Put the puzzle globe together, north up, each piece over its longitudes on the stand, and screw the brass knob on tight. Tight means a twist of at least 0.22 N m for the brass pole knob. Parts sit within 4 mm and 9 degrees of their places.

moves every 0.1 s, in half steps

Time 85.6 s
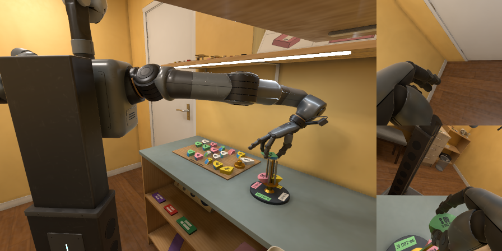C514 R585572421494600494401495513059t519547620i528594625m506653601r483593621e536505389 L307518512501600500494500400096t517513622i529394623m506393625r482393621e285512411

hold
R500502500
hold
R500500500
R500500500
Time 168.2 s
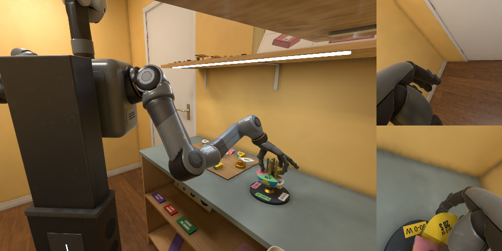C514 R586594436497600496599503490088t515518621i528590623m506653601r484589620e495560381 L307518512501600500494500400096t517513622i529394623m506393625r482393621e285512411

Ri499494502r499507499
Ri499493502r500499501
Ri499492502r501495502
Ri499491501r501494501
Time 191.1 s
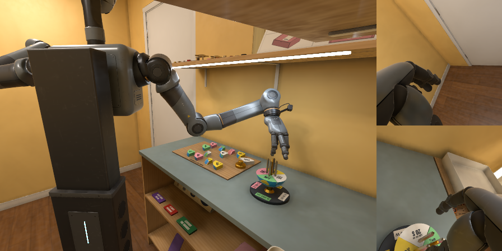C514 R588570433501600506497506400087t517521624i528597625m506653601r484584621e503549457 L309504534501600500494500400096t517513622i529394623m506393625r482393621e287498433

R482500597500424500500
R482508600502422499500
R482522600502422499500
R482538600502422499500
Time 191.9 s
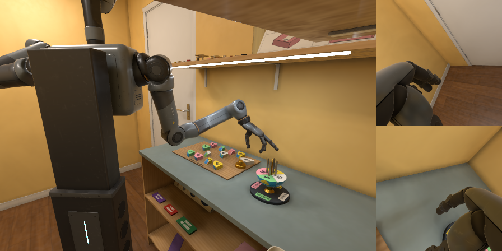C514 R580586477495600504591506460087t517521624i528597625m506653601r484584621e478558452 L309504534501600500494500400096t517513622i529394623m506393625r482393621e287498433

R484580586503434501500
R487568572502444499500
R492550549502460499500
R496532529503476501500
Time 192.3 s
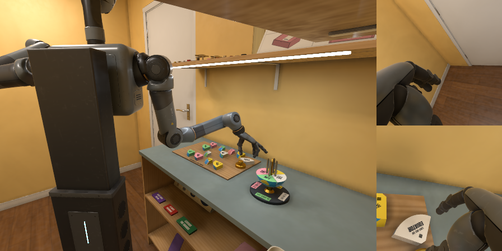C514 R576601493494600502600506502087t517521624i528597625m506653601r484584621e477559448 L309504534501600500494500400096t517513622i529394623m506393625r482393621e287498433

R501514512503490501500
R501504502
hold
R501500497500500500500
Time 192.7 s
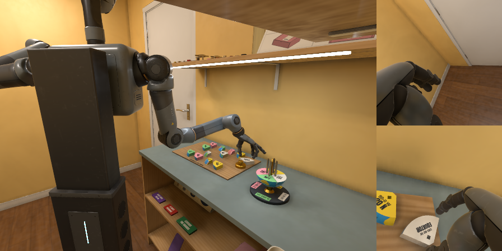C514 R576603495493600503600506507087t517521624i528597625m506653601r484584621e477559448 L309504534501600500494500400096t517513622i529394623m506393625r482393621e287498433

hold
R501500502
R503506508
R503514515
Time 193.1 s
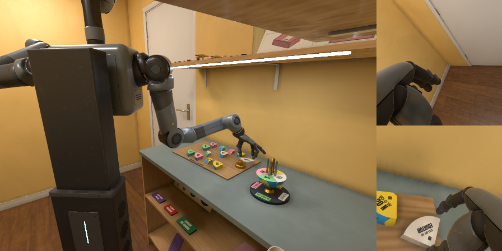C514 R577604495493600503600506507087t517521624i528597625m506653601r484584621e477559448 L309504534501600500494500400096t517513622i529394623m506393625r482393621e287498433

R505522521
R506530523
R504532517500502500500
R502528506
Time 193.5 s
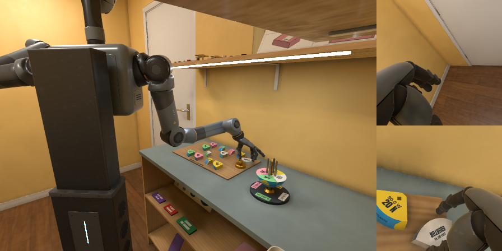C514 R578610500493600503600507506087t517521624i528597625m506653601r484584621e479559451 L309504534501600500494500400096t517513622i529394623m506393625r482393621e287498433

R500522500
R499514498
R500506500 L500500500
hold
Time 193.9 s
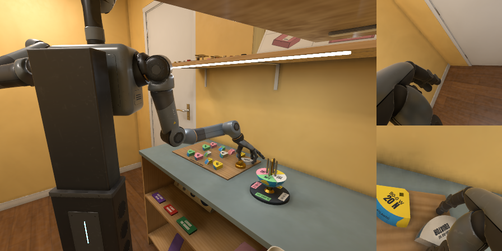C514 R578613499493600503600506506087t517521624i528597625m506653601r484584621e479559451 L309504534501600500494500400096t517513622i529394623m506393625r482393621e287498433

hold
R500500500t500508500i500496500r500504500
Ri500495500
Ri500495500
Ri500495500
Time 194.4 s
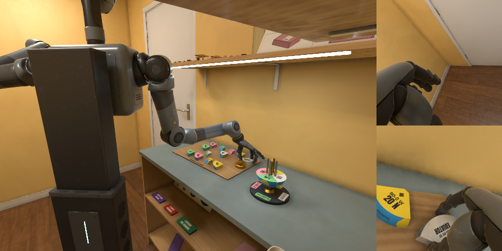C514 R578613500493600503600506506078t517528624i528592625m506653601r484587621e479559451 L309504534501600500494500400096t517513622i529394623m506393625r482393621e287498433

Rt500502500i500495499
Rt500503500i499494499
Rt501504499i499494499
Rt501505499i499492500
Rt502506499i499491500
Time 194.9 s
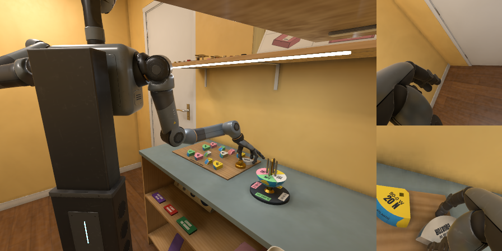C514 R578613500493600503600506506076t516528624i527588624m506653601r484587621e479559451 L309504534501600500494500400096t517513622i529394623m506393625r482393621e287498433

Rt502507498i499491501r500501501
Rt502508498i499491501
hold
hold
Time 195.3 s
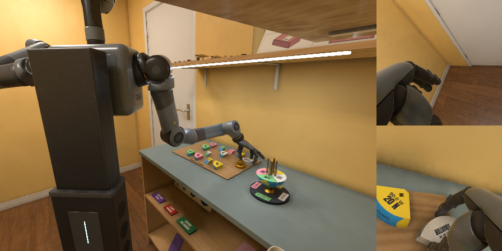C514 R578612500494600503600506506075t517528624i527587625m506653601r484588622e479559451 L309504534501600500494500400096t517513622i529394623m506393625r482393621e287498433

R500496500
R500490500
R500478500
R500470500
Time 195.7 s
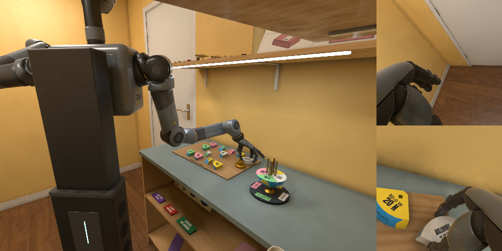C514 R578610500493600503600506506075t517529624i527587625m506653601r484589622e479559451 L309504534501600500494500400096t517513622i529394623m506393625r482393621e287498433

R500466500
R500468500
R500476500
R500484500
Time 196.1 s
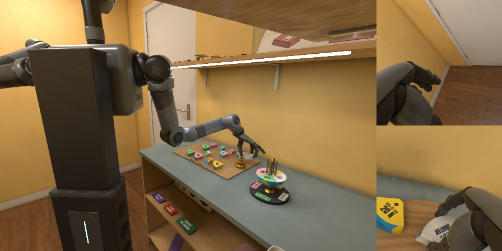C514 R577604499493600503600506506075t517529624i527587625m506653601r484589622e479559451 L309504534501600500494500400096t517513622i529394623m506393625r482393621e287498433

hold
hold
hold
R503498501e495500513
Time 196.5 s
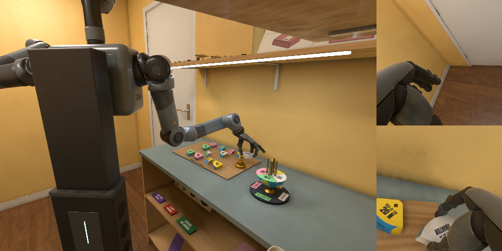C514 R577603500493600503600506506075t517529624i527587625m506653601r484589622e479559451 L309504534501600500494500400096t517513622i529394623m506393625r482393621e287498433

Re481494542
Re470486562
R498500501e469482568
Re474478569
